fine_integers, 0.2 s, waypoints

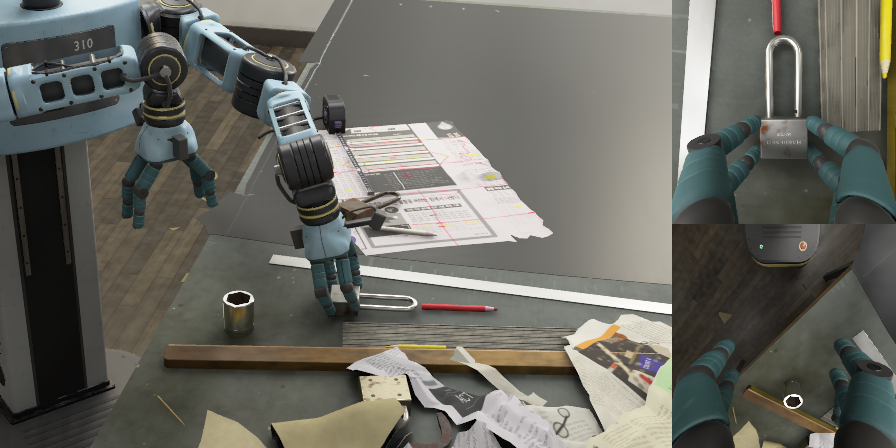R 475 5 140, 0 0 -100, 0 100 0, 104, tips 19 -59 132, 19 60 132, -19 60 132, -19 -60 132. L 668 184 23, 16 20 -97, 77 -64 -1, 43, tips 19 29 130, 19 -30 131, -19 -30 131, -19 30 131. Camera 1807 -663 889, -71 52 -47, 58 81 2
47456,517,14025,7,-31410,-71,10360,1859,-5944,13176,1857,6036,13180,-1857,6036,13180,-1857,-6037,13180,66830,18409,2264,-27205,-12723,-3590,4319,1858,2930,13031,1857,-3009,13097,-1857,-2967,13101,-1857,2979,13079

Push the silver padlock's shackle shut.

46968,1592,14059,212,-31279,-1234,8662,1858,-4940,13110,1857,5011,13117,-1857,5011,13117,-1857,-5011,13117,66472,18557,4502,-27261,-12693,-3649,2818,1859,345,12140,1857,934,11322,-1857,975,11326,-1857,-920,11378
